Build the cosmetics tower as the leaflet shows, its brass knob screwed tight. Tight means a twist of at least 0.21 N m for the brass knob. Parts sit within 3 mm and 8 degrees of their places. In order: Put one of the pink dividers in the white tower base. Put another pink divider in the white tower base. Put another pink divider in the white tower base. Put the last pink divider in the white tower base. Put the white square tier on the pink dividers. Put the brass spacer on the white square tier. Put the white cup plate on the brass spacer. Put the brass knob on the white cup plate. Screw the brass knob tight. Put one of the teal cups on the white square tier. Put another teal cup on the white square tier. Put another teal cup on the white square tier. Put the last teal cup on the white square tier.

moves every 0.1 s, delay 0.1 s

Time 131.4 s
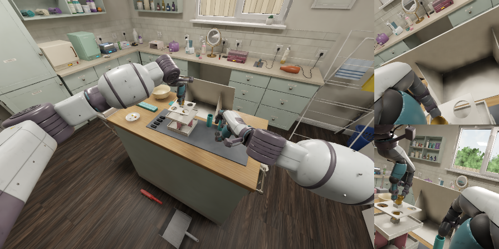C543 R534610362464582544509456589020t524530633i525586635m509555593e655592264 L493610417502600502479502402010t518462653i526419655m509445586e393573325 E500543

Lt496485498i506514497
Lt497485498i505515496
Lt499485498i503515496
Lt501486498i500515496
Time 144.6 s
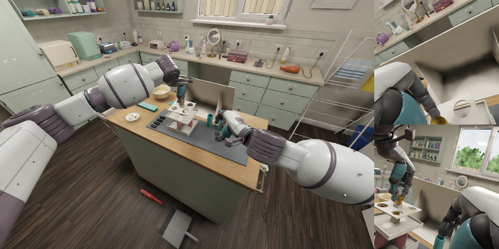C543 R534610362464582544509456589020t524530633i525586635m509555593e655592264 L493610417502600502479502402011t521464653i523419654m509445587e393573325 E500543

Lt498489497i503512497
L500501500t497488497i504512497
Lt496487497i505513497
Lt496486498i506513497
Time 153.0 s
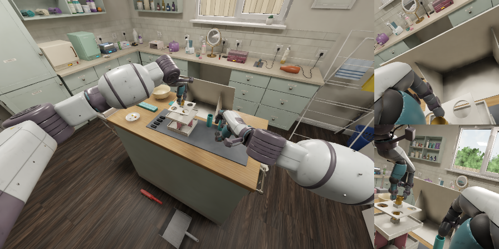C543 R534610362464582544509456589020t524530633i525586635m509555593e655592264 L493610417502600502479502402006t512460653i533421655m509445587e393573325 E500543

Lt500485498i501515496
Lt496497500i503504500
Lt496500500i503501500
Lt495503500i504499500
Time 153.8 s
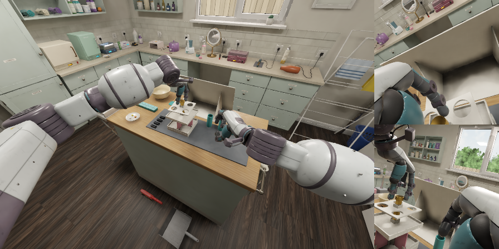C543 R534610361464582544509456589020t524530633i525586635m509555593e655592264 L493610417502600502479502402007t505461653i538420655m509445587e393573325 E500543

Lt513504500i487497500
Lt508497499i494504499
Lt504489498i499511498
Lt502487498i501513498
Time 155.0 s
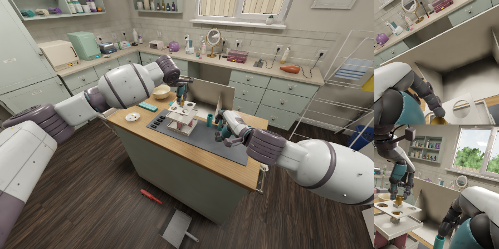C543 R534610362464582544509456589020t524530633i525586635m509555593e655592264 L493610417502600502479502402005t510459653i534422655m509445587e393573325 E500543

Lt501486499i500514497
Lt496499500i503503500
Lt495502500i504500500
Lt496503499i503498499
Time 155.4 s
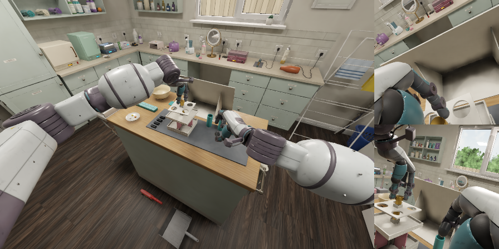C543 R534610362464582544509456589020t524530633i525586635m509555593e655592264 L493610417502600502479502402000t504455653i540426655m509445587e393573326 E500543

Lt502506500i498494500
Lt510509500i491491500
Lt516510500i485491500
Lt515508500i485494500
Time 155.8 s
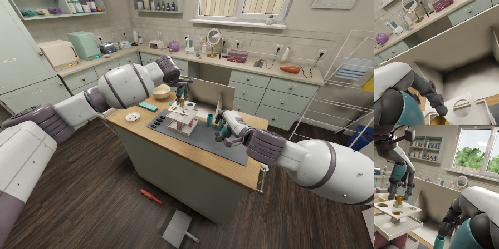C543 R534610362464582544509456589020t524530633i525586635m509555593e655592264 L493610417502600502479502402010t508462653i535418655m509445587e393573325 E500543

Lt510500499i491501499
Lt505492498i497509498
Lt503487498i501514498
Lt499488498i501513498
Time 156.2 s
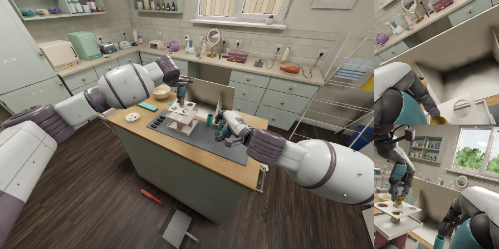C543 R534610362464582544509456589020t524530633i525586635m509555593e655592264 L493610417502600502479502402011t521464652i524419654m509445587e393573325 E500543

Li502512498
Lt497488497i503512497
Lt496487498i505512497
Lt496486498i506513497
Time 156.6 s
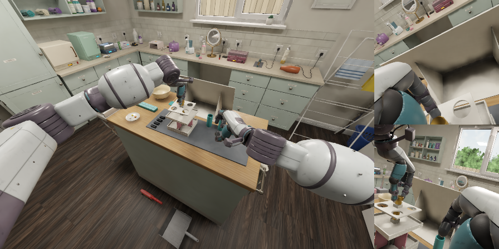C543 R534610362464582544509456589020t524530633i525586635m509555593e655592264 L493610417502600502479502402010t518463653i525420655m509445587e393573325 E500543

Lt496485498i506514497
Lt497485498i505515497
Lt498485498i503516496
Lt500485498i501515496
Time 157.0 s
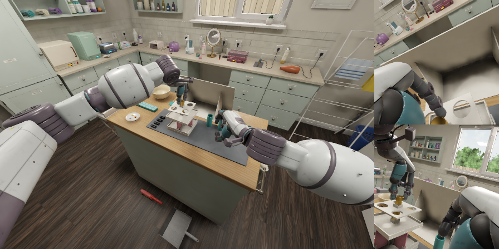C543 R534610362464582544509456589020t524530633i525586635m509555593e655592264 L493610417502600502479502402003t509458653i535423656m509445587e393573326 E500543

Lt496497500i502504499
Lt496501500i504500500
Lt496503500i504498500
Lt500505500i501496500
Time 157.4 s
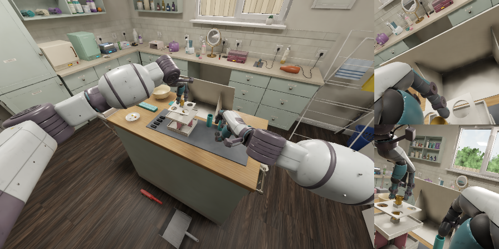C543 R534610362464582544509456589020t524530633i525586635m509555593e655592264 L493610417502600502479502402000t503455653i541426655m509445587e393573325 E500543

Lt506509500i493492500
Lt514510500i486491500
Lt517509500i484493500
Lt513503499i489498499
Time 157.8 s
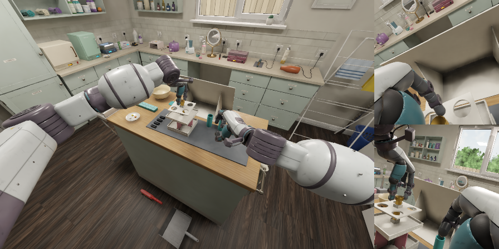C543 R534610362464582544509456589020t524530633i525586635m509555593e655592264 L493610417502600502479502402013t512464653i532417655m509445587e393573325 E500543

Lt507495499i495506499
Lt502488498i499512498
Lt501487498i501513498
Lt498489498i502512498
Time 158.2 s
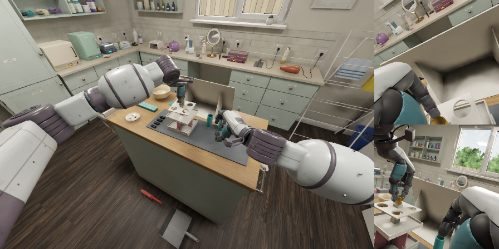C543 R534610362464582544509456589020t524530633i525586635m509555593e655592264 L493610417502600502479502402011t521463653i523419655m509445587e393573325 E500543

Lt497489497i503512497
Lt496488497i504512497
Lt496487498i506513497
Lt495486498i506513497
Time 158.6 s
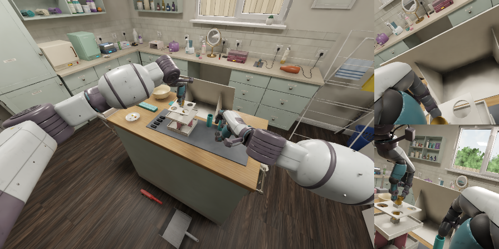C543 R534610362464582544509456589020t524530633i525586635m509555593e655592264 L493610417502600502479502402010t517463653i526420655m509445587e393573325 E500543

Lt496485498i505514497
Lt497484498i503515497
Li502515496
Lt501486498i500514496
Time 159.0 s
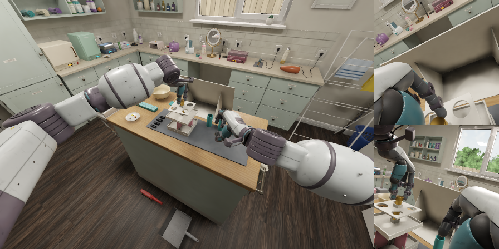C543 R534610362464582544509456589020t524530633i525586635m509555593e655592264 L493610417502600502479502402002t508457653i536424656m509445587e393573326 E500543

Lt496499500i504502500
Lt494502500i504499500
Lt496504500i502497500
Lt503507500i497494500
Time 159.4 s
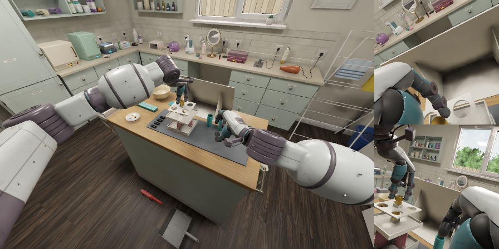C543 R534610362464582544509456589020t524530633i525586635m509555593e655592264 L493610417502600502479502402001t502456653i542425655m509445587e393573325 E500543

L500500500t512510500i489491500
Lt517509500i484492500
Lt515505499i486496499
Lt509498499i493503499
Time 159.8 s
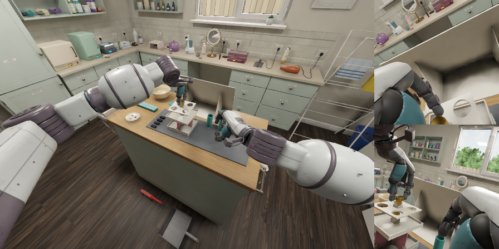C543 R534610362464582544509456589020t524530633i525586635m509555593e655592264 L493610417502600502479502402015t516466653i528416655m509445587e393573325 E500543

Lt504491498i498509498
Lt502487498i501513498
Lt499488498i501512498
Lt498489498i502512498
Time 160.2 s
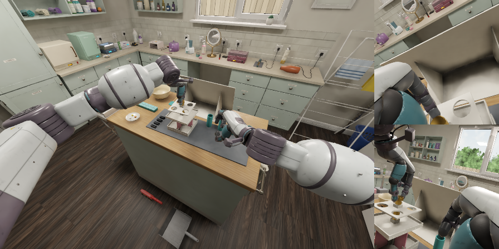C543 R534610362464582544509456589020t524530633i525586635m509555593e655592264 L493610417502600502479502402011t521463653i524419655m509445587e393573325 E500543

Lt497488497i504512497
Lt496488498i505513497
Lt495486498i506513497
Lt495485498i505514497
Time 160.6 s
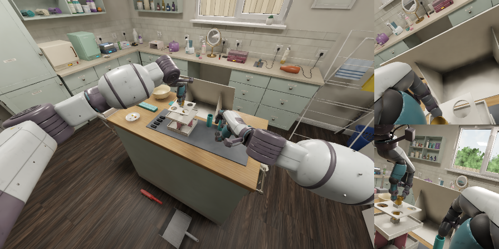C543 R534610362464582544509456589020t524530633i525586635m509555593e655592264 L493610417502600502479502402009t516462653i528420655m509445587e393573325 E500543

Lt497484498i505515497
Lt499485498i503515496
Lt501486498i500515496
Lt496498500i502503500
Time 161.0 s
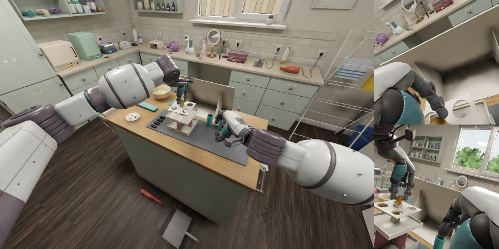C543 R534610362464582544509456589020t524530633i525586635m509555593e655592264 L493610417502600502479502402000t506455653i538425655m509445587e393573326 E500543

Lt495502500i503500500
Lt496503500i504498499
Lt501506500i500495499
Lt508509500i492492500
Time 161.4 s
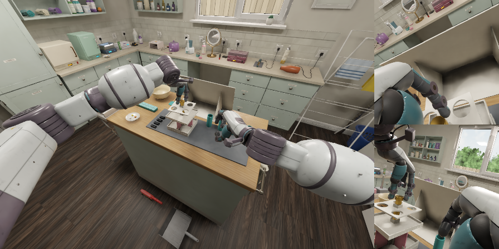C543 R534610361464582544509456589020t524530633i525586635m509555593e655592264 L493611417502600502479502402001t501457653i542425655m509445587e393573325 E500543

Lt515510500i485491500
Lt516508500i484493500
Lt511501500i490499500
Lt506493499i496507499
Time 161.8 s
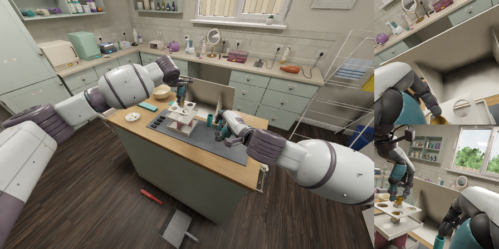C543 R534610362464582544509456589020t524530633i525586635m509555593e655592264 L493610417502600502479502402017t518467653i525415655m509445587e393573325 E500543

Lt503487498i500513498
Lt499488498i501513498
Li502512498
Lt498488497i504512497
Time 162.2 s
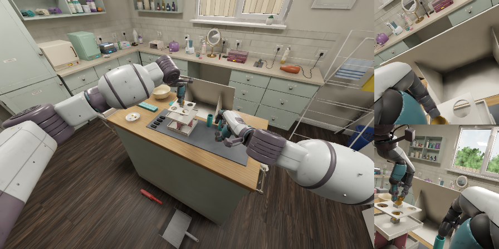C543 R534610362464582544509456589020t524530633i525586635m509555593e655592264 L493610417502600502479502402010t520463653i523419655m509445587e393573325 E500543

Lt497488497i505512497
Lt496487497i506513497
Lt496485498i506513497
Lt496484498i505514497
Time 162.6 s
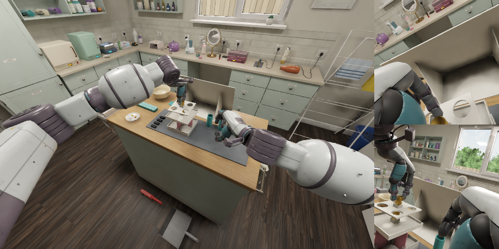C543 R534610362464582544509456589020t524530633i525586635m509555593e655592264 L493610417502600502479502402008t515462653i530421655m509445587e393573325 E500543

Lt498484498i503515497
Lt500485498i501515496
Lt496497500i503504499
Lt495500500i503501499
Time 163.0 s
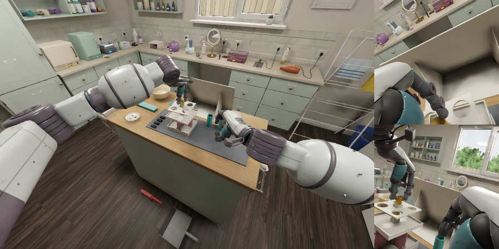C543 R534610362464582544509456589020t524530633i525586635m509555593e655592264 L493610417502600502479502402000t506455653i538425655m509445587e393573326 E500543

Lt495502500i504499500
Lt498504500i501497500
Lt505507500i495493500
Lt513510500i488491500
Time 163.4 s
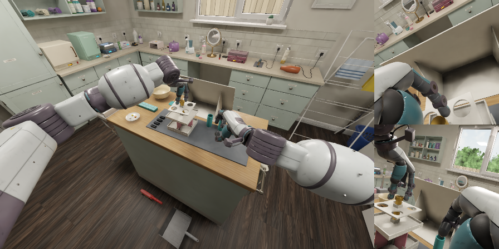C543 R534610361464582544509456589020t524530633i525586635m509555593e655592264 L493611417502600502479502402003t502458653i541423655m509445587e393573325 E500543

Lt517509500i484492500
Lt514504500i488497500
Lt508497499i494504499
Lt504489498i499511498
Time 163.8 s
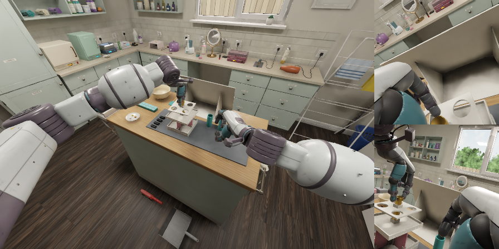C543 R534610362464582544509456589020t524530633i525586635m509555593e655592264 L493611417502600502479502402016t520467653i524415655m509445587e393573325 E500543

Lt502487497i501514497
Lt498488498
Li502512498
Lt496488497i504512497
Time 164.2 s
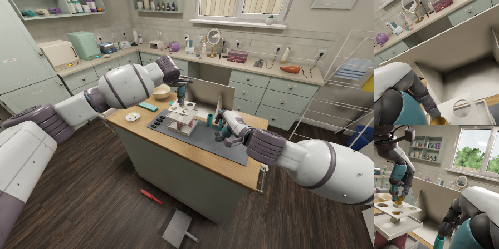C543 R534610362464582544509456589020t524530633i525586635m509555593e655592264 L493611417502600502479502402010t520463653i524419654m509445587e393573325 E500543

Lt496487497i506513497
Lt495486497i506513497
Lt496485498i505514497
Lt497484498i503515497
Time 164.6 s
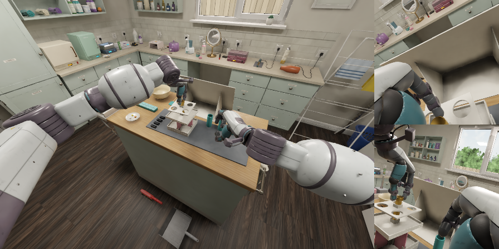C543 R534610362464582544509456589020t524530633i525586635m509555593e655592264 L493610417502600502479502402007t513461653i531421655m509445587e393573325 E500543

Lt499484498i502515496
Li500514496
Lt496498500i503503500
Lt495502500i504499500
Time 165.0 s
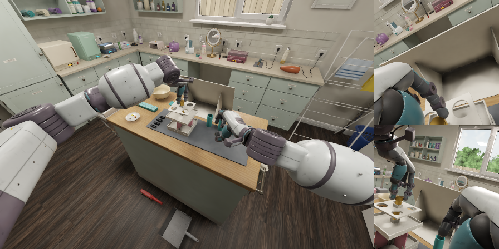C543 R534610362464582544509456589020t524530633i525586635m509555593e655592264 L493610417502600502479502402000t506455653i538426655m509445587e393573326 E500543

Lt496503500
Lt502506500i499495500
Lt510509500i491491500
Lt516510500i485491500
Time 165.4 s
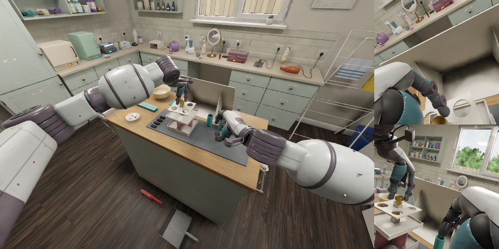C543 R534610361464582544509456589020t524530633i525586635m509555593e655592264 L493611417502600502479502402005t504459653i540422655m509445587e393573325 E500543

Lt515507500i485494500
Lt510500499i491501499
Lt505492498i497508498
Lt502487498i500513498
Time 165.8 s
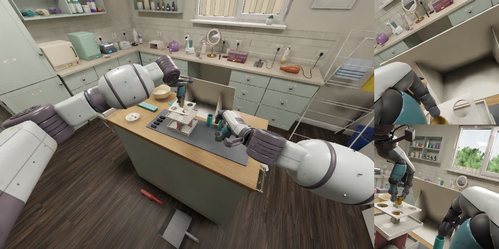C543 R534610362464582544509456589020t524530633i525586635m509555593e655592264 L493610417502600502479502402014t521465653i524417655m509445587e393573325 E500543

Lt499488498i501513498
Lt498489498i502512498
L500501500t497488497i504512497
Lt496488498i505512497
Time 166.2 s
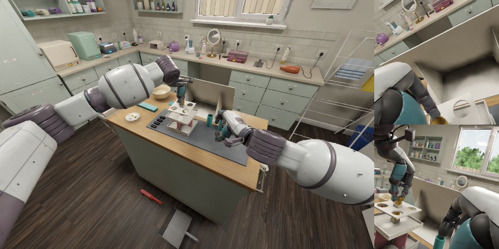C543 R534610362464582544509456589020t524530633i525586635m509555593e655592264 L493610417502600502479502402010t520463653i524419655m509445587e393573325 E500543

Lt496486498i506513497
Lt496485498i506514497
Lt497485498i505515497
Lt499485498i503515496
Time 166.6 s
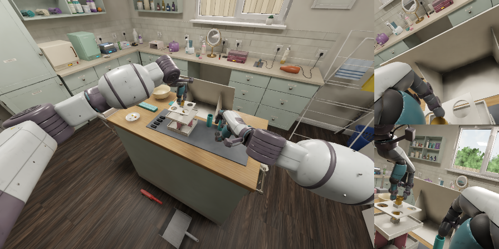C543 R534610362464582544509456589020t524530633i525586635m509555593e655592264 L493610417502600502479502402005t511459653i533422655m509445587e393573326 E500543

Lt500486498i500515496
Lt496497500i502503500
Lt495501500i503500500
Lt495502500i504499500
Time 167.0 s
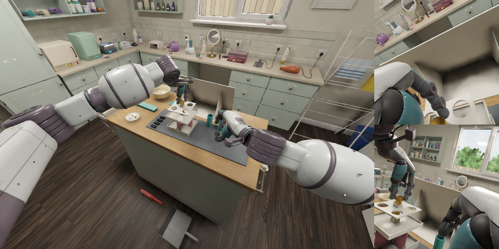C543 R534610362464582544509456589020t524530633i525586635m509555593e655592264 L493610417502600502479502402000t504455653i539426655m509445587e393573326 E500543

Lt499505500i501497499
Lt507508500i494493500
Lt515510500i487491500
Lt517508500i484492500
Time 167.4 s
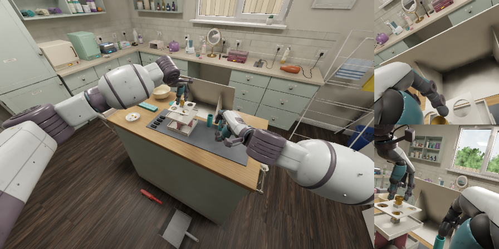C543 R534610361464582544509456589020t524530633i525586635m509555593e655592264 L493611417502600502479502402008t506461653i538420655m509445587e393573325 E500543

Lt512503499i488498499
Lt506495499i494505499
Lt503489498i499512498
Lt502487498i501513498
